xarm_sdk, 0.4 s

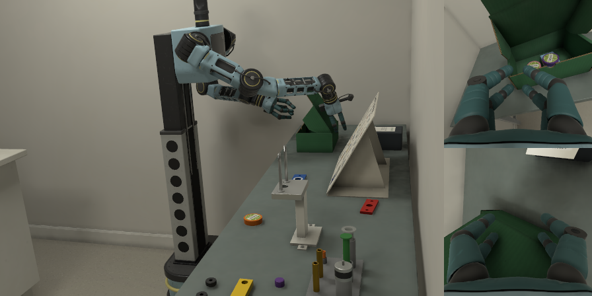R 617 25 109, 16 54 -83, 27 -83 -49, 71, tips 18 -44 131, 19 44 131, -19 43 131, -19 -44 131. L 397 127 135, 93 -2 -38, -15 -94 -31, 14, tips 19 15 131, 19 -15 131, -19 -15 131, -19 15 131. Base. Camera 779 -2093 610, -30 92 -27, 95 29 -8
right.set_servo_cartesian([616.9, 25.4, 109.2, -149.3, -16.3, 8.3])
right.set_gripper_position(541)
right.move_thumb(18.5, -43.8, 131.1)
right.move_index(18.6, 43.6, 131.2)
right.move_middle(-18.6, 43.5, 130.9)
right.move_ring(-18.6, -44.0, 131.3)
left.set_servo_cartesian([397.2, 127.0, 135.5, -140.4, -60.5, -44.6])
left.set_gripper_position(107)
left.move_thumb(18.5, 14.9, 131.3)
left.move_index(18.6, -15.3, 131.1)
left.move_middle(-18.6, -15.0, 131.2)
left.move_ring(-18.6, 15.1, 130.6)
base.move(0.0, 0.0, 0.0)

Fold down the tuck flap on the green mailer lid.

right.set_servo_cartesian([616.7, 25.3, 109.0, -149.4, -16.3, 8.4])
right.set_gripper_position(544)
right.move_thumb(18.5, -43.9, 131.1)
right.move_index(18.6, 43.9, 131.2)
right.move_middle(-18.6, 43.0, 130.9)
right.move_ring(-18.6, -44.0, 130.3)
left.set_servo_cartesian([378.0, 102.2, 143.6, -129.2, -40.6, -61.0])
left.set_gripper_position(108)
left.move_thumb(18.5, 14.8, 131.2)
left.move_index(18.6, -16.0, 131.1)
left.move_middle(-18.6, -14.9, 131.3)
left.move_ring(-18.6, 15.2, 130.5)
base.move(0.0, -0.1, 0.0)
